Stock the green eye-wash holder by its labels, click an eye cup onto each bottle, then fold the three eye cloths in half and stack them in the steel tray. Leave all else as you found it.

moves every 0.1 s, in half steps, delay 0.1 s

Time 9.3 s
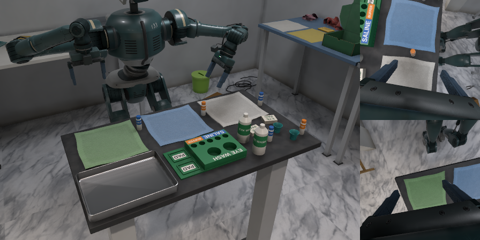C533 R410642548500600500590500543110e340613560 L538659577459590485465499594110e580628657

L463516467514498481500e493474430
L469514473512498477500e490466433
L478512476510496477500e488464443
Re500500500 L484510479508496477500e485466447
L490508483506496477500e483462453
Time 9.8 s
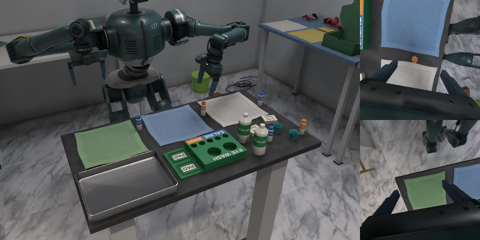C533 R410642548500600500590500543110e340613560 L529663568479598497462495592110e577618635

L495506486506496477500e484468459
L499504488504496480500e485468467
L499502490502496482500e488472475
L501500492501496486500e488478479
L501500494501498490500e491482485
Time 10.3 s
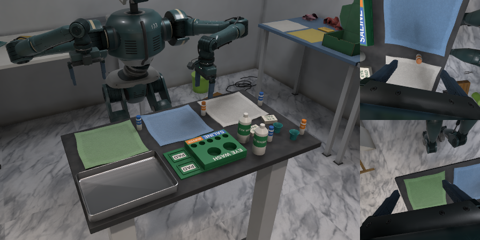C533 R410642548500600500590500543110e340613560 L528665565496600500458498591110e574611628

L502500496499500494500
L502500498500500496500
hold
hold
L500510500500500500460
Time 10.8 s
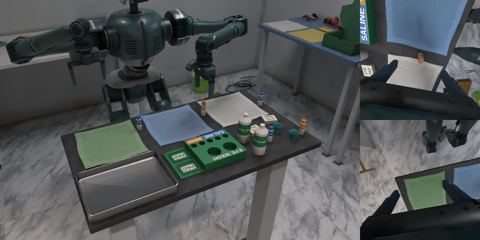C533 R410642548500600500590500543110e340613560 L529665565500600500457500590110e572609625

L500522502500500502460
L500534502500500502460
L500542502500500500460
L500546502500500500460
L500548502
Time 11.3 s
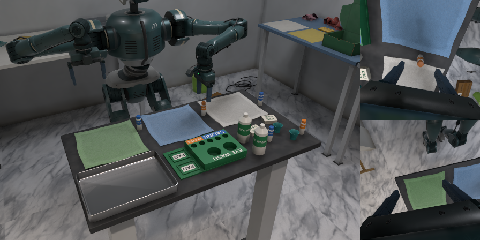C533 R410642548500600500590500543110e340613560 L529673565500600500457500590073e573612625

L502548502
L502546502
L500536502
L500526502
L500514502
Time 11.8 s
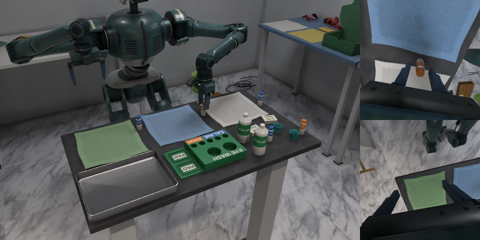C533 R410642548500600500590500543110e340613560 L529684565500600500457500590046e573618625

hold
hold
L500498500500500500494
hold
hold
L500500500500500500494
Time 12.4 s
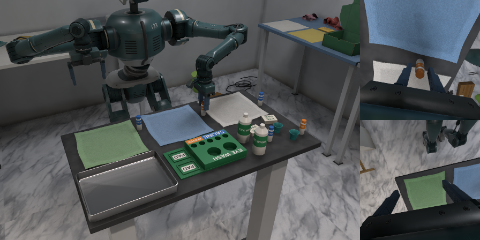C533 R410642548500600500590500543110e340613560 L529685566500600500457500590040e573619625

hold
L500500500500500500494
hold
L500500500500500500494
hold
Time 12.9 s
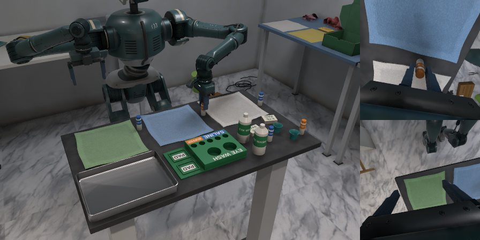C533 R410642548500600500590500543110e340613560 L529685566500600500457500590028e573619625

L500500500500500500494
hold
hold
L500500500500500500504
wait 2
L500488500
L500472500
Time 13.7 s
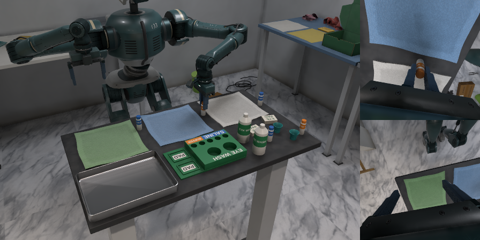C533 R410642548500600500590500543110e340613560 L529685566500600500457500590021e573619625

L500456500
L500446500e500468504
L500440500
L500440500
L500450500
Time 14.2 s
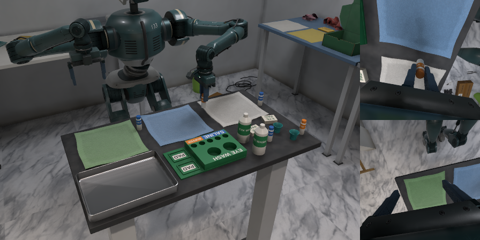C533 R410642548500600500590500543110e340614560 L529673566500600500457500590021e573612626

L500466500
L500482500
hold
hold
hold
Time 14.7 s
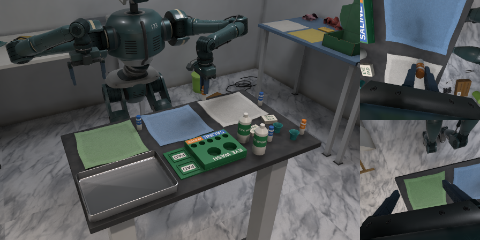C533 R410642548500600500590500543110e340613560 L529665566500600500457500590021e573609627

B501501496
B507503484
B515506467
B524508452
B529510441
L500500498 B532511434
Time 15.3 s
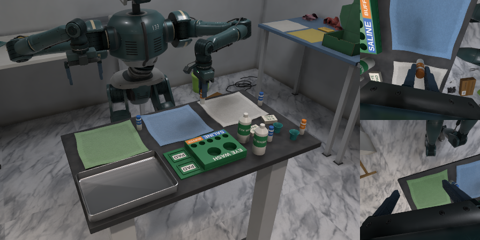C533 R406642547500600500594500534110e338613565 L526665555500600500465500594021e575609611

B532511433
B531510436
B527509445
B520507457
B512504472
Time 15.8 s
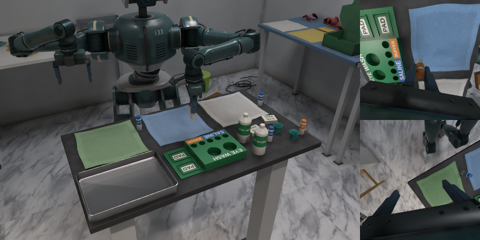C533 R395642546500600500599500511110e333614580 L514665524500600501489499599021e575609568

B505501489
hold
hold
hold
hold
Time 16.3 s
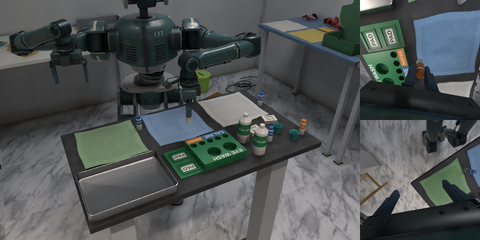C533 R392642546500600500600500506110e332614583 L510665519500600500493500600021e573609560

L500500498
L501504490500496500500
L504508482500492500500
L507512469500486500500
L508516459500482500500
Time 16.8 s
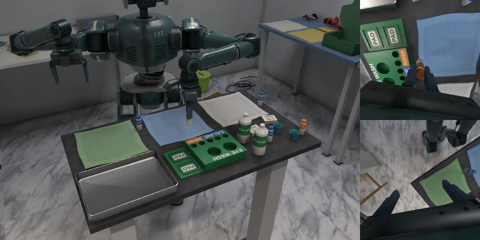C533 R392642546500600500600500506110e332613583 L511666516500600500489500599021e573610559

L508516455498480500500
L508516455498480500500
L510516457498482500500
L510518457500482498500
L508516455500480498500
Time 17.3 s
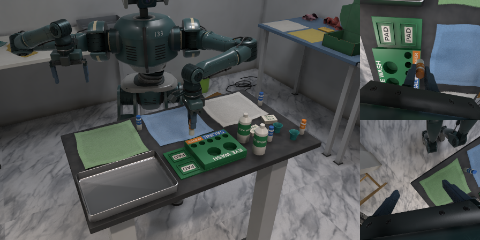C533 R392642546500600500600500506110e332613583 L513671503500600500470500595021e568613554

L508516457498482500500
L507514465498484500500
L506510475498488500500
L503504486
hold
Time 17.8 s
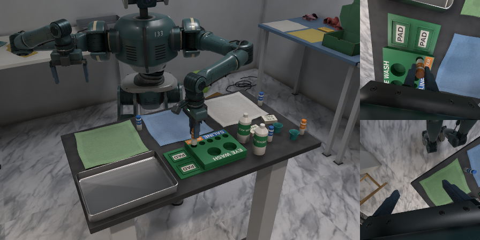C533 R392642546500600500600500506110e332613583 L515675495500600500458500591021e564614552

hold
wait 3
L500504502
L500508502
L500512502502500500500
L500510500
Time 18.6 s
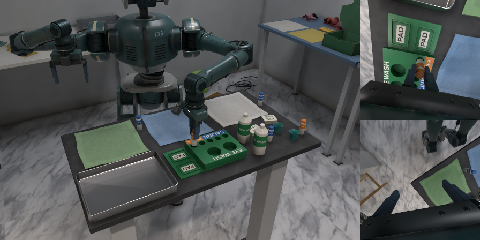C533 R392642546500600500600500506110e332613583 L515675495500600499458501591021e564615551

L498510500
L498510500
L500510500
L500508500
L500508500
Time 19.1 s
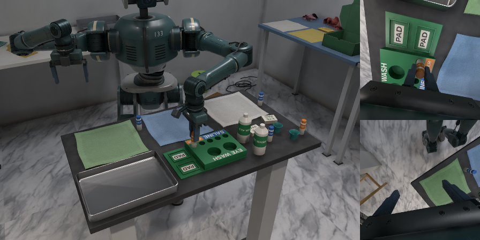C533 R392642546500600500600500506110e332613583 L515678495500600500458500591021e564616551

L500508500
L500510500
L500510500
L500510500
L500508500
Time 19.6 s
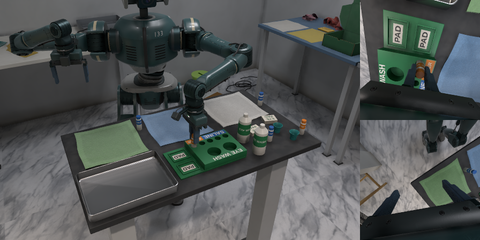C533 R392642546500600500600500506110e332613583 L515681495500600500458500591021e564617551

L500508500
L500510500
L500510500
L500510500
L500508500
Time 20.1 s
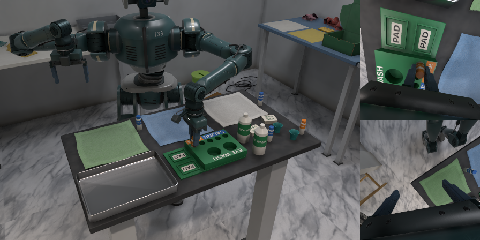C533 R392642546500600500600500506110e332613583 L515683495500600500458500591021e564618551

L500500500
hold
hold
hold
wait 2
L500500500500500500523
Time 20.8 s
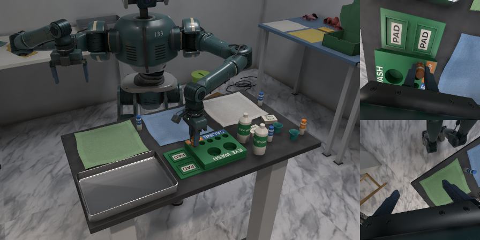C533 R392642546500600500600500506110e332614583 L515683495500600500458500591021e564619551

hold
hold
hold
hold
hold
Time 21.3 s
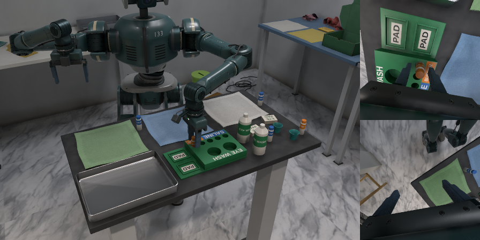C533 R392642546500600500600500506110e332613583 L515683495500600500458500591044e564619551

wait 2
L500484500
L500464500
L498444500
L495436507
L474448519
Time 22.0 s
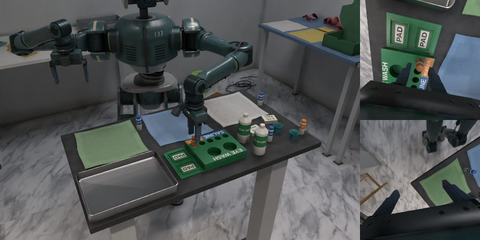C533 R392642546500600500600500506110e332613583 L515674495500600500458500591044e564616551

L453470535
L442490544
L438500544
L436504544
L436504546500500500500
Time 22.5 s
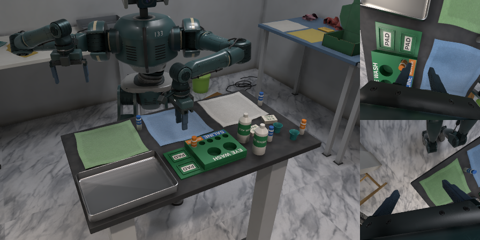C533 R392642546500600500600500506110e332613583 L501669505500600500458500591044e562612550

L438504546
L438504546
L436504546
L438504544e464492483
L438504544
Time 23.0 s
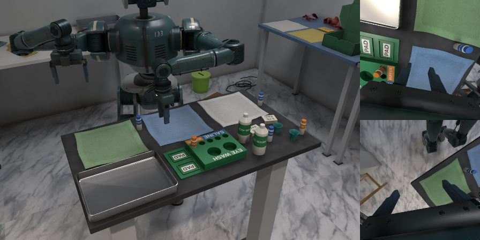C533 R392642546500600500600500506110e332613583 L484670518500600500458500591044e554612546

L438504546
L438504546
L438504544498500500500
L436504546
L440502544
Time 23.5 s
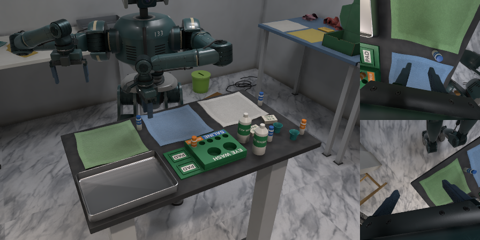C533 R392642546500600500600500506110e332613583 L467671530500600499458501591044e542611541

L451502535
L466502523
L481502514
hold
L500500500
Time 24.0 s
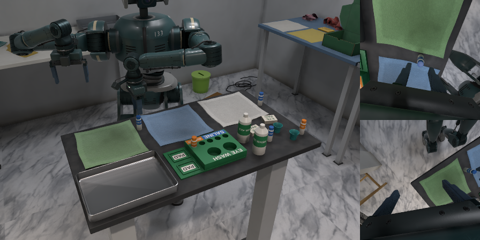C533 R392642546500600500600500506110e332613583 L457671537500600500458501591044e531610539

hold
hold
L500508500
L500518500
L500530500
L500538502
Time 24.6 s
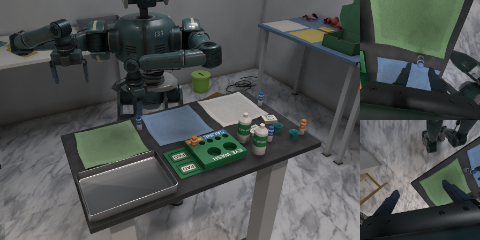C533 R392642546500600500600500506110e332613583 L457674537500600500458501591044e531611539

L500542502
L498540500500500502500
L500534500
L500522500
L500512500
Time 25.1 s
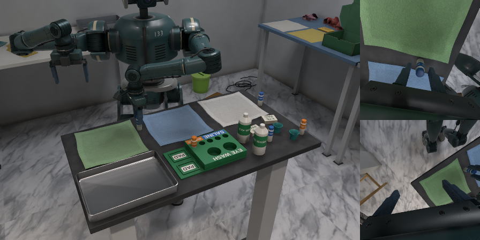C533 R392642546500600500600500506110e332613583 L457684537500600500458500591044e531617538

hold
hold
hold
L500498502500500500494
hold
L500500500500500500494
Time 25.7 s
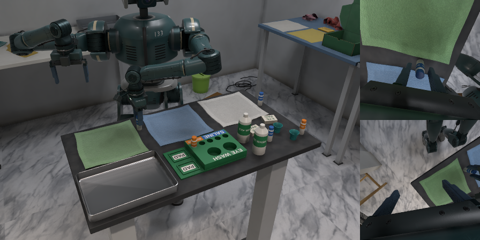C533 R392642546500600500600500506110e332613583 L457685537499600500458500591039e531618538

hold
L500500500502500500494
L500500500
L500500500500500500494
hold
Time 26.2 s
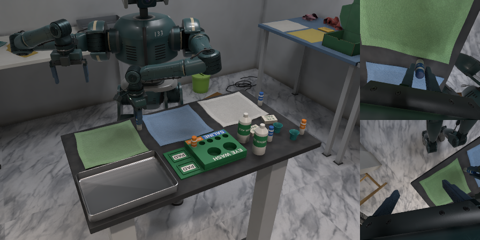C533 R392642546500600500600500506110e332613583 L457685537500600501458499591027e531618538

L500500500500500500494
hold
hold
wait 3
L500484500
L500466500
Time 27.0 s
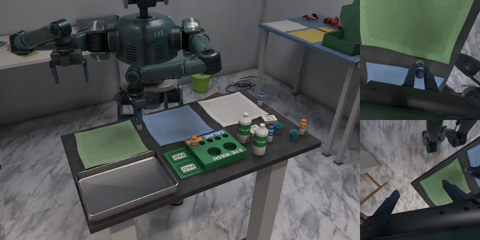C533 R392642546500600500600500506110e332613583 L457685537500600501458499591021e531618538

L506450497
L518442494
L539456488
L559478484
L571492481
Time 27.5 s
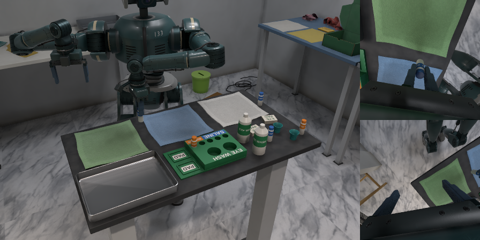C533 R392642546500600500600500506110e332613583 L461673536499600500458500591021e536612540

L570498479
L570500479
L570500479e559494527
L572498479
L572498479
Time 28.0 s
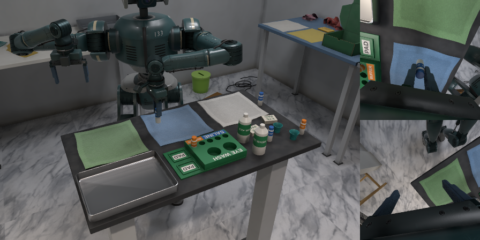C533 R392642546500600500600500506110e332614583 L482672530499600500458500591021e557611547

L570498479
L570498479
L570498479
L570498479
L570500479
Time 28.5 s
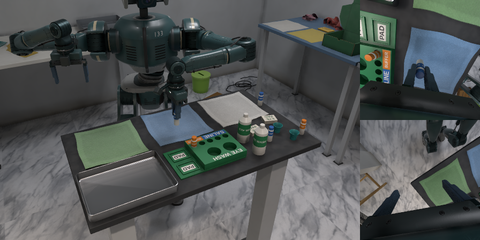C533 R392642546500600500600500506110e332613583 L500672525499600500458500591021e569612555

L570498479
L570498479
L570498479
L572498479
L572498479e525496532
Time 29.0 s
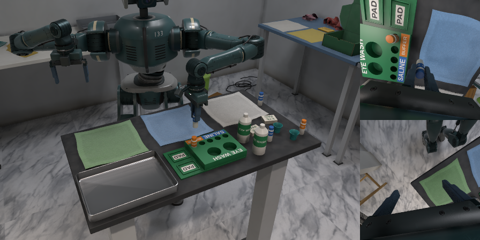C533 R392642546500600500600500506110e332613583 L519671519499600500458500591021e579613565

L570500479
L570502479
L570510479
L566516478
L552516481
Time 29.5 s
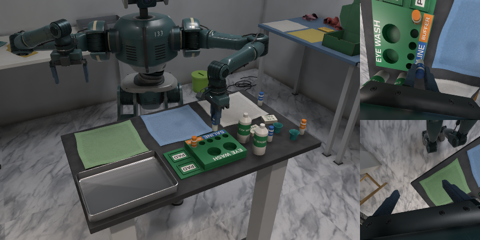C533 R392642546500600500600500506110e332613583 L538672514499600500458500591021e585614573

L537512486
L520506494
hold
L500500500
hold
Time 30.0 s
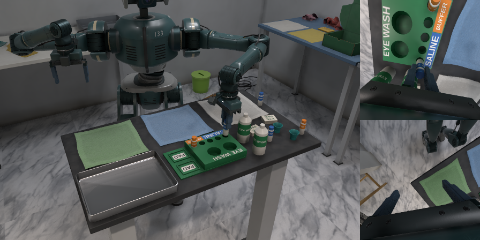C533 R392642546500600500600500506110e332613583 L547675511500600500458500591021e586616575

hold
L500502500
L500506498
L500510498
L500510500
L500510500
L500510500
